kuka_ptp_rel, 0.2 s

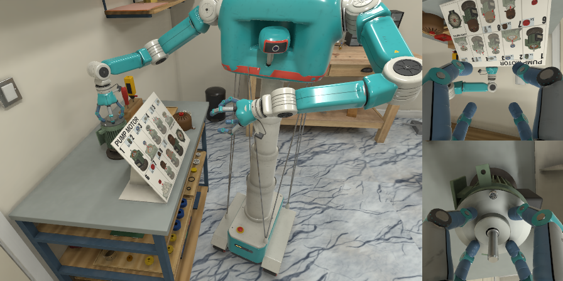R joints 17 54 -4 70 54 -91 -61, 413 -597 1005, 1 0 -100, 62 79 1, 56, tips 0 -35 122, 34 0 122, 0 35 123, -35 0 123. L joints 60 37 -76 98 -67 22 83, 415 -54 1131, 1 -91 -42, 71 30 -63, 70, tips 0 42 123, 42 0 123, 0 -42 123, -42 0 123. Torso joints 672. Base. Camera 1059 257 1528, -73 -40 -56, -46 89 -3

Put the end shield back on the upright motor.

R: GRIP(58.1)
R: SET_index({index_x 0.6, index_y 0.0, index_z 1.0})
L: GRIP(70.5)
